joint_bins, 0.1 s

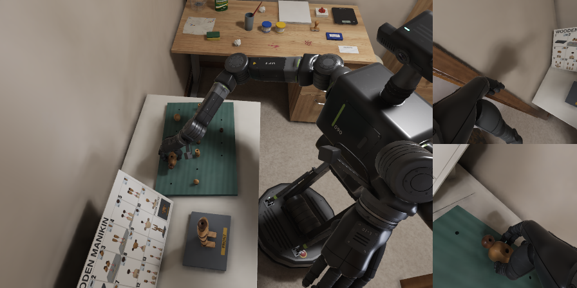R joints 71 47 -92 77 39 -55 77, 601 -348 58, 5 -2 -100, 91 -42 6, 34, tips 15 19 124, 24 69 126, 6 69 126, -10 40 66, -22 39 60. L joints 125 47 -79 99 81 -116 74, 434 263 527, 0 0 -100, -87 -50 0, 96, tips 15 12 123, 21 -106 124, 4 -106 125, -13 -107 122, -28 -104 102. Torso joints 384. Base. Camera 649 271 1050, -22 -51 -83, -91 41 -1

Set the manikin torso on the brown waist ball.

128 128 128 128 128 128 128 47 128 131 127 128 126 127 128 127 128 128 128 128 128 128 128 128 128 128 128 128 128 128 255 128 128 128 128 128 128 128 128 128 128 128 128 128 128 128 128 128 128 128
